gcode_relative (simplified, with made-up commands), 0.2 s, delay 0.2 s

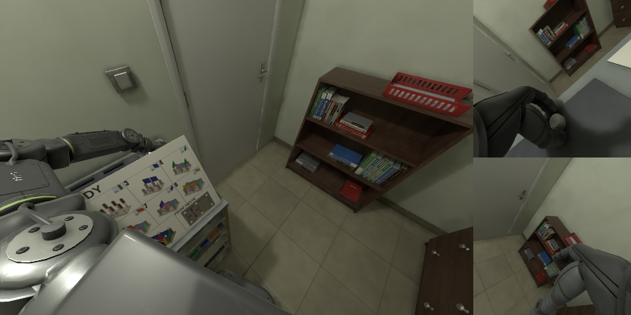R 525 -265 486, 0 0 -100, 100 0 0, 81, tips 13 -11 103, 18 89 104, 3 90 105, -10 90 102, -24 88 86. L 452 533 23, 0 0 -100, -93 37 0, 35, tips 13 -16 104, 20 -63 105, 5 -63 105, -8 -34 56, -18 -33 50. Base. Head 23 49. Camera 125 32 598, 61 26 -75, 39 -92 0

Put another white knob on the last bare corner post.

T2 G91 G1 X0.3 Y0.7 Z-0.8 A0.0 B0.0 C0.0 S19.7
T2 M100 (thumb) 0.1 -3.2 0.0
T2 M100 (index) 0.0 5.6 0.0
T2 M100 (middle) 0.0 3.7 0.0
